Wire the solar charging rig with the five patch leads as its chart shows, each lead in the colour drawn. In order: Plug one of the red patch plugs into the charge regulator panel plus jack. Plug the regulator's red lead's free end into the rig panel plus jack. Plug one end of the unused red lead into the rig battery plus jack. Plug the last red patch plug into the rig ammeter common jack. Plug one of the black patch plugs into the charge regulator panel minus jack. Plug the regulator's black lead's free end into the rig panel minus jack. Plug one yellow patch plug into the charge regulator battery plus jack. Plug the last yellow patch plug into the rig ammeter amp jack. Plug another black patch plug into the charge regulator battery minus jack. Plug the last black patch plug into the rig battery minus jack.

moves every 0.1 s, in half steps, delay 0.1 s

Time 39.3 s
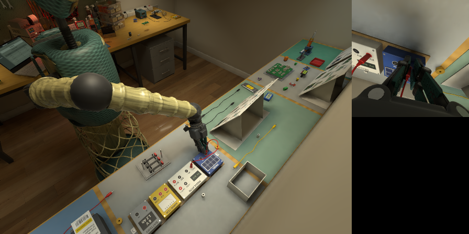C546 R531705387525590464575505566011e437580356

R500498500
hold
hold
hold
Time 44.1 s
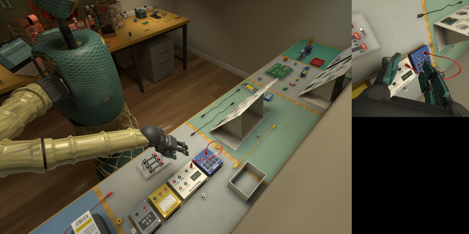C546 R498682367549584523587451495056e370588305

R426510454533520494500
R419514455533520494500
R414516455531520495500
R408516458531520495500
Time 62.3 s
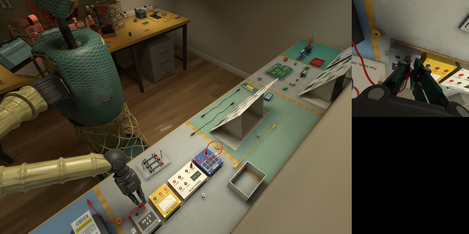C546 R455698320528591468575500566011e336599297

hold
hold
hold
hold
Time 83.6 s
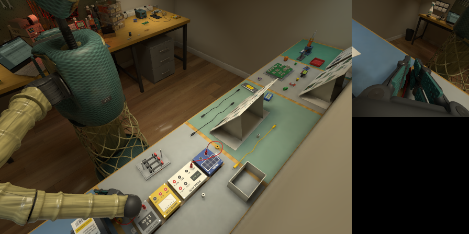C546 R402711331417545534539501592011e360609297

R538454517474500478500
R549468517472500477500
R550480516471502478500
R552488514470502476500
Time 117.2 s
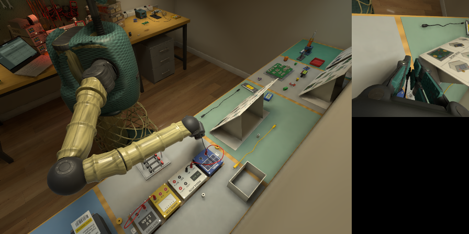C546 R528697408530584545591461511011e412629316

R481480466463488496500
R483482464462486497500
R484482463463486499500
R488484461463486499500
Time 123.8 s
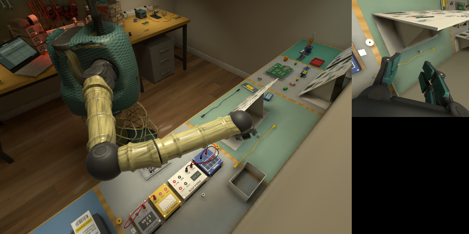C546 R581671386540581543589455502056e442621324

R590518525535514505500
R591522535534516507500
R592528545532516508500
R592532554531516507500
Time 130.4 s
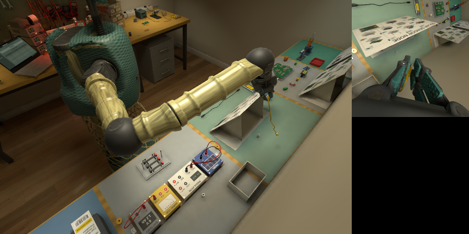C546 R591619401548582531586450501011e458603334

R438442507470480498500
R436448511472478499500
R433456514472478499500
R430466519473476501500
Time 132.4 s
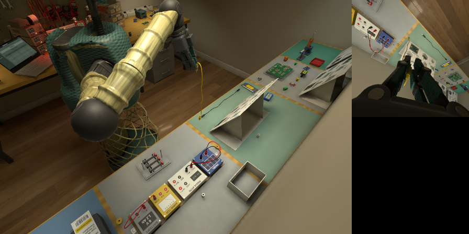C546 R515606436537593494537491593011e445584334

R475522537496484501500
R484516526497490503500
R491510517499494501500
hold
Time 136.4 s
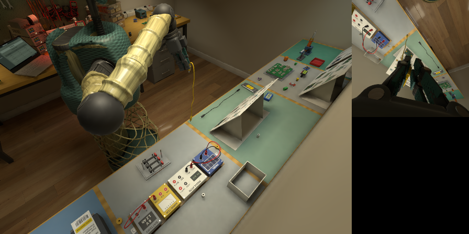C546 R508612445536593495525495597011e449582336

hold
hold
hold
hold
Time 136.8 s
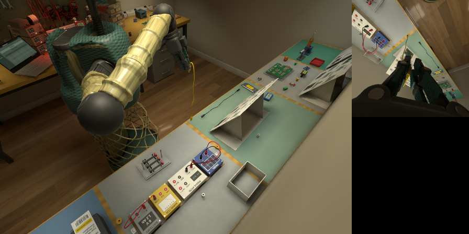C546 R508612445536593495525495597011e449582336

hold
hold
hold
hold
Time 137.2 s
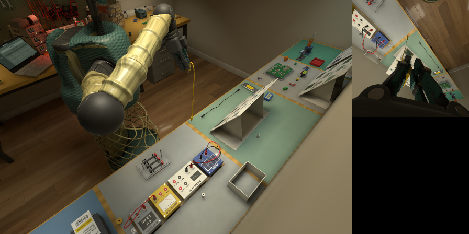C546 R508612445536593495525495597011e449582336

hold
hold
hold
hold
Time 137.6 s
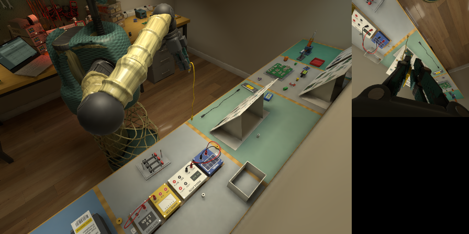C546 R508612445536593495525495597011e449582336

R501506501
R503516503500500503500
R504530507501500504500
R505544509501500504500
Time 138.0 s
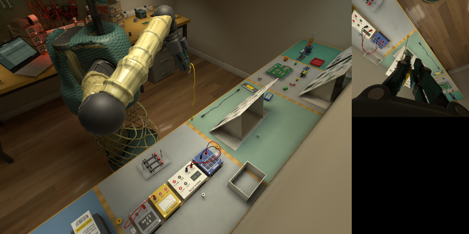C546 R508614445535594495525496597011e449582336

R508556509503500506500
R508560506504500507500e516530496
R504554496504500507500
R501544480503502506500
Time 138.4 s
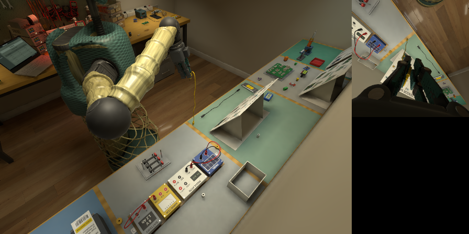C546 R510627447530595497525495597011e452586336

R496528457504504504500
R492514439504506504500
R489504425505506506500
R489502422504508507500
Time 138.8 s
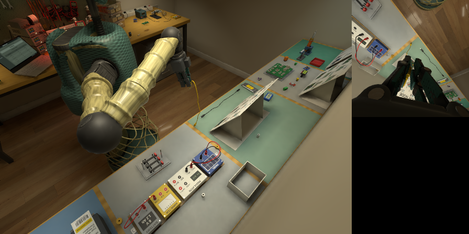C546 R509632436527596499528493596011e445594330

R488502420503508506500
R488506420501508504500
R485512418503510506500
R481518416501510507500
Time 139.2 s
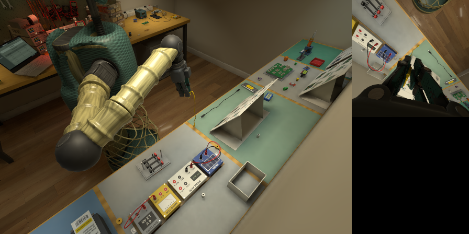C546 R507633418523597501534491594011e429604322

R478524416500512506500
R478530416498512507500
R477534417498512507500
R478536419497512506500
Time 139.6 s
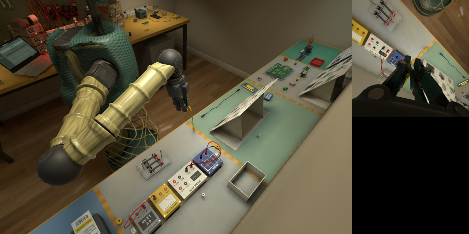C546 R503639399518598500542492590011e413614317

R478540422497512503500
R477546426496514501500
R478554430493516498500
R478560433492516497500
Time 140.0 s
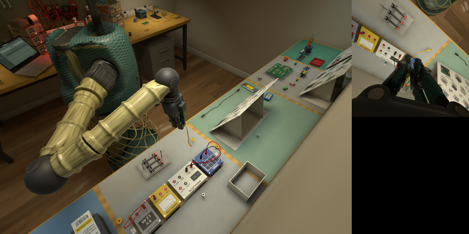C546 R499649382516599497552494586011e398625316

R478562436492514497500
R478562436490516495500e435534507
R479566440487516493500
R479570443486516491500
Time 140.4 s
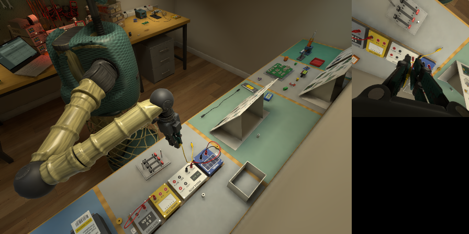C546 R494663367518598489561498579011e384635316

R479572446483518488500
R480574447483518485500
R482574454485516487500
R484570463486514488500
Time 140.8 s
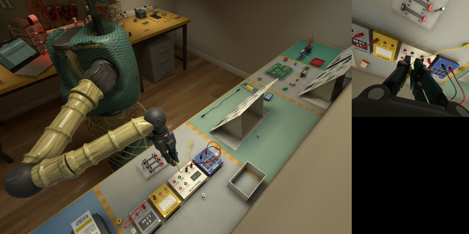C546 R490679354524594476571500571011e369641319

R489564474489508491500
R495556486493504493500
R497546494
R500536500
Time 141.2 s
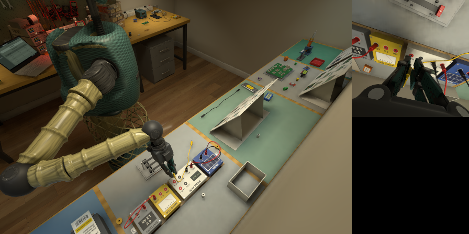C546 R488693349528591468575500566011e361644321

R500524503
R500514503
hold
R501500501500502500500
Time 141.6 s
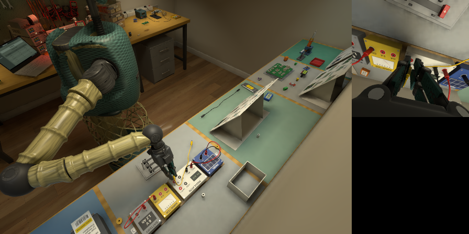C546 R488698349528591468575500566011e360644322

hold
R501498501500500500500
hold
hold
hold
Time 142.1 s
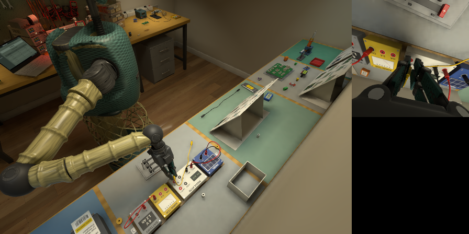C546 R488698349528591468575500566011e361644322

hold
R499500501
hold
hold
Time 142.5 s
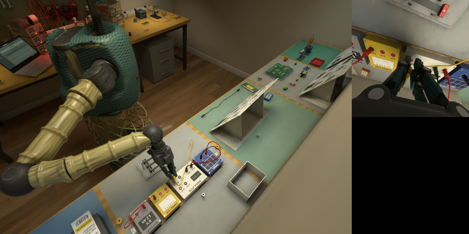C546 R488698349528591468575500566011e361644322

hold
hold
R501502501496500504500
R501506501494500508500
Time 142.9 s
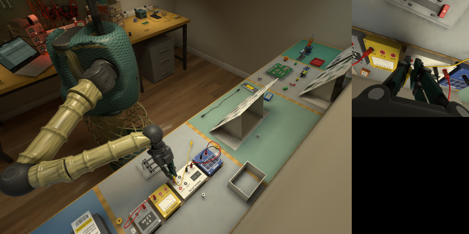C546 R488698349528591468575500566011e361644322

R503510503491500511500
R501510501491500511500
R500512503
R499512501
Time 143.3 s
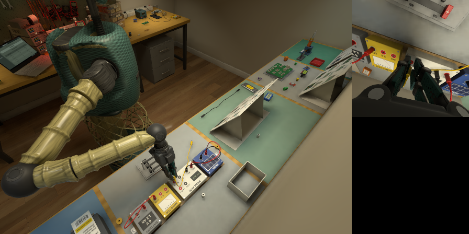C546 R488700349522590463575509566011e367641320

R499510501499500501500
R500506500
R501504501
hold
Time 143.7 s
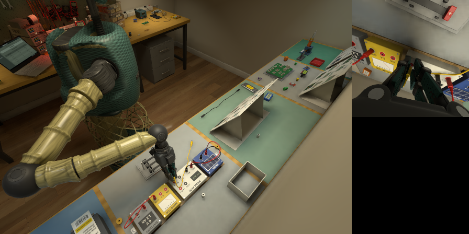C546 R488702349520590462575511566011e368641319

hold
R500508500
R500516500
R501524501
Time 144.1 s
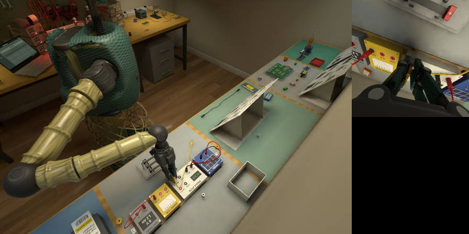C546 R488703349521590462575511566011e369641319

R501530501
R500528500
R500526500
R501518499
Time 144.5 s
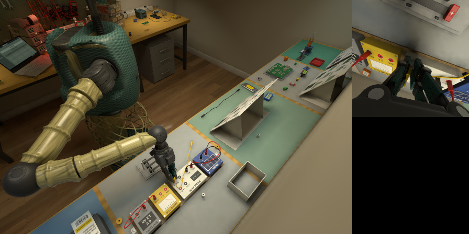C546 R488705350522589460575511565011e369640319

R501512499
R501504499
R501498499
R501496501
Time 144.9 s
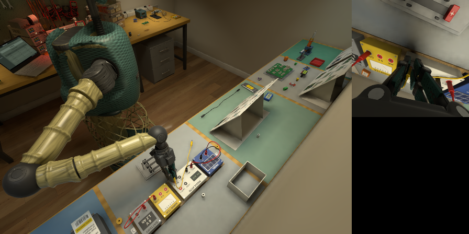C546 R488705349521590461575510565011e369641319

hold
R501498501
hold
R501498501500500500513
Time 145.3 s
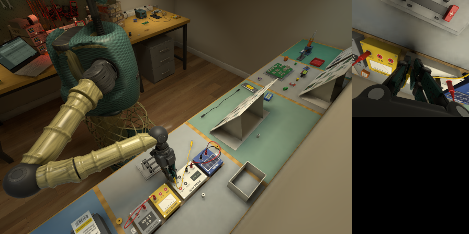C546 R488705349521590462575510565011e369641319

hold
hold
hold
R499496501
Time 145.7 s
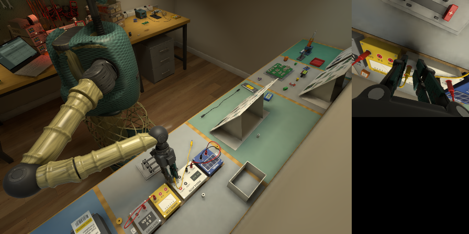C546 R489705350521590462575510565024e369641319

R494480514506502497500
R491462528511506495500
R493450539520512495500
R497448547528518495503
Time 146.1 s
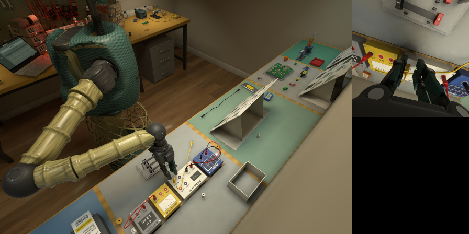C546 R487699353522592467577505564024e367642320

R503458547533518494500
R507468543534518495506
R510476540534520498500
R516482540534520498506e504498496
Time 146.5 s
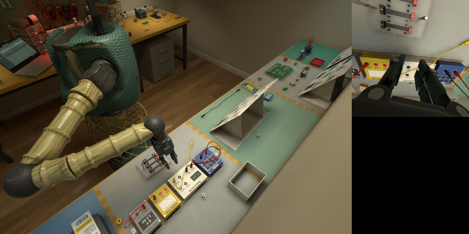C546 R488690363522597487585488551033e366643320

R517488542533518497500e503496497
R517490542533518497506
R521494543535518497500
R526500545534518495507
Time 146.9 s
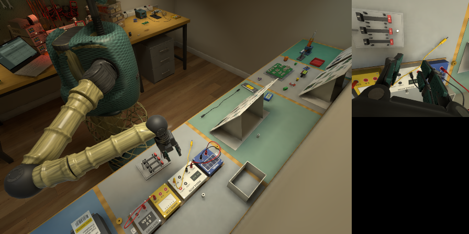C546 R491688372523597508591476534046e368643320

R528504550533520494500
R530506552534520492500
R532510555534518492500
R532514555533518491500
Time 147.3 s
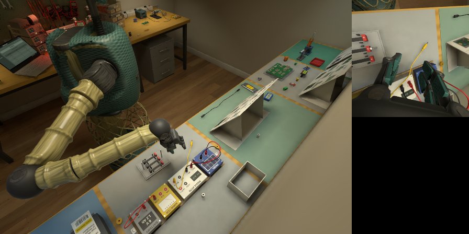C546 R497689383529591528593466514053e370643319

R532516555531518490500
R530514552533518488503
R528512547534520490500
R527512540534520492500
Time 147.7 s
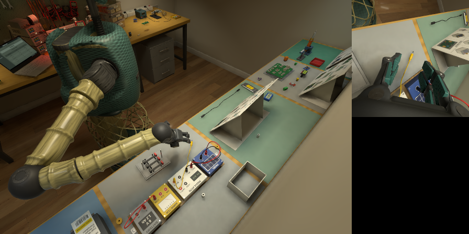C546 R504692394540580545591460492057e372643319

R523510533533518494500
R519508526533518497500
R516506520535518500500
R514504515535516502500
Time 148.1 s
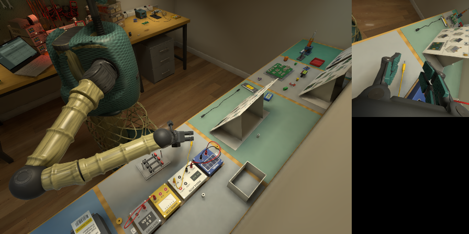C546 R509694401548567557588462470056e372644319

R511504509535516502500
R510504505535514505500
R507506502535512505500
R506512500534512507500e494510503
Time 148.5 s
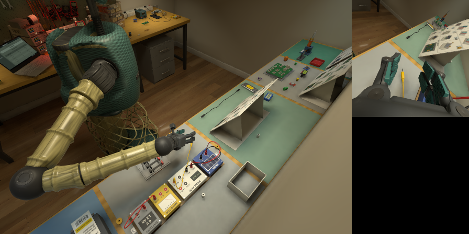C546 R511694403553552567584476452056e371646319

R503522497535512508500e494512503
R503528497534508509500
R502530496527506508500
R500528497517504503500
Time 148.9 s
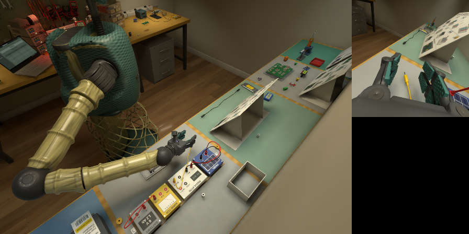C546 R512700402555538575582496442056e370649320

R500518500508502500500
R500506500503500500500
R500500500
hold
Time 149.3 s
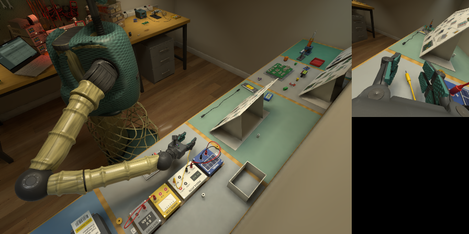C546 R512703401555534576581500441056e370652320

hold
R506510503500498500490
R511522506500498500476e524506496
R514534506499498501500e527512497
R514540506500498500500e528518498
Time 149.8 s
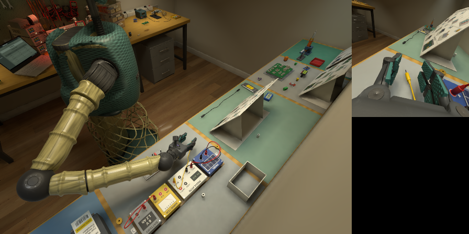C546 R513705402555534577581500442043e373652320

R511536503500498500500e521518499
R504530502e508522503
R500518500e498520504
R499508501e496516504
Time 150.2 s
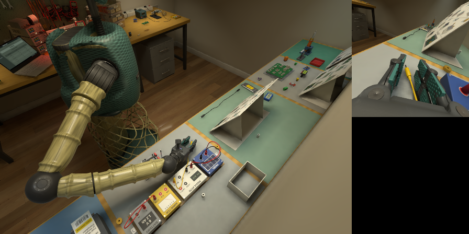C546 R515713402553534577582500443032e377656320

Re497510503
R500508500499500501490
R501508501499500501490
R501508501499500501490
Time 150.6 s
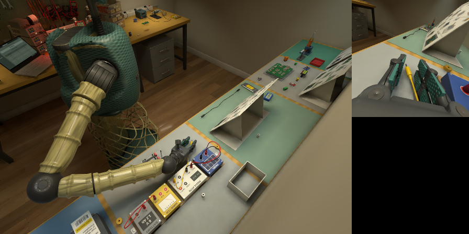C546 R515713403554534577582499443032e376659320

R501508501499500501490
R501508501499500501490
R500508500499500501493
R500508500499500501493
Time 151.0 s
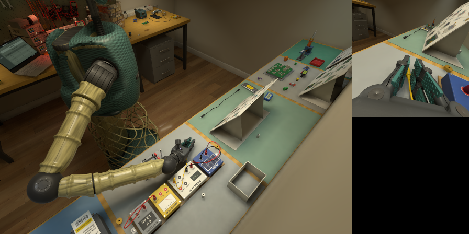C546 R515713403553534577582500443014e376659320

R500508500499500501494
R500508500499500501494
R500508500499500501494
hold
hold
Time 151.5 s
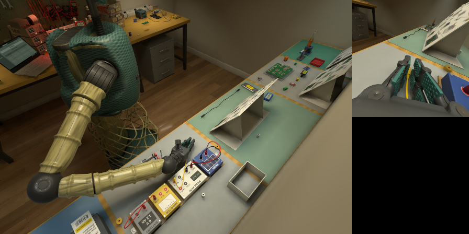C546 R515713403553534578583499444011e376659320

R500484500494500503500
R499462499487500504500
R494452497477498505500
R489456494472498505500
